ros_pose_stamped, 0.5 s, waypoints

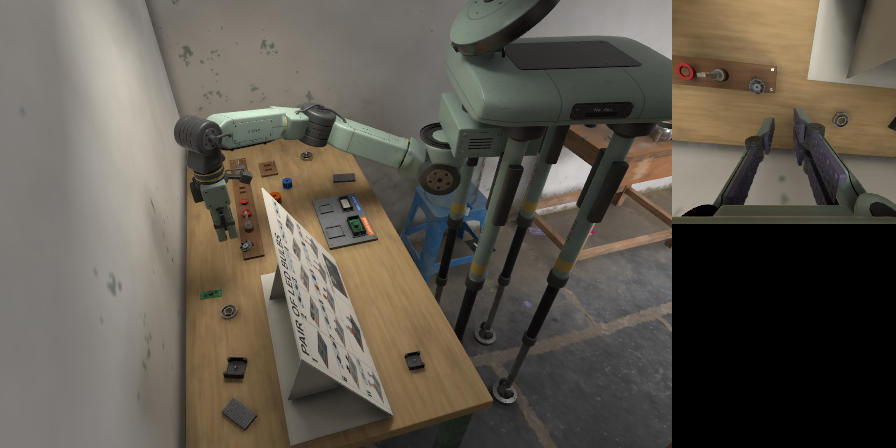R 774 222 1016, -2 0 -100, -34 94 1, 24. Base. Camera 506 960 1657, 1 -76 -65, -100 1 -3
pose: {position: {x: 0.7745, y: 0.2220, z: 1.0164}, orientation: {x: 0.171, y: -0.985, z: -0.002, w: 0.009}}
gripper: {position: 0.0241}
base: {forward: 0.0000, left: 0.0000, turn_left: 0.000}

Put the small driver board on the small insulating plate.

pose: {position: {x: 0.7920, y: 0.2642, z: 1.0206}, orientation: {x: 0.253, y: -0.968, z: 0.001, w: 0.001}}
base: {forward: -0.0001, left: -0.0001, turn_left: 0.000}
